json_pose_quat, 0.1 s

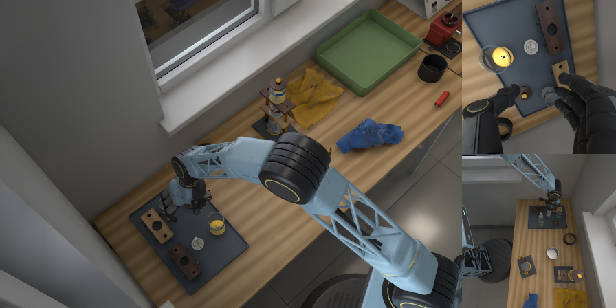R 786 -34 149, 12 15 -98, 73 66 19, 70, tips 0 -49 176, 30 45 178, 0 45 178, -30 45 178. Camera 340 422 1564, 24 -43 -87, -91 -41 -5
{"arm": {"position": [0.786, -0.034, 0.149], "rotation": [0.024, 0.404, 0.910, 0.094], "gripper": 0.070, "thumb": [0.000, -0.049, 0.176], "index": [0.030, 0.045, 0.178], "middle": [0.000, 0.045, 0.178], "ring": [-0.030, 0.045, 0.178]}}

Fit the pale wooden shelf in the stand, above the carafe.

{"arm": {"position": [0.827, 0.001, 0.130], "rotation": [0.020, 0.340, 0.938, 0.059], "thumb": [0.000, -0.048, 0.176], "index": [0.030, 0.046, 0.178], "ring": [-0.030, 0.046, 0.178]}}
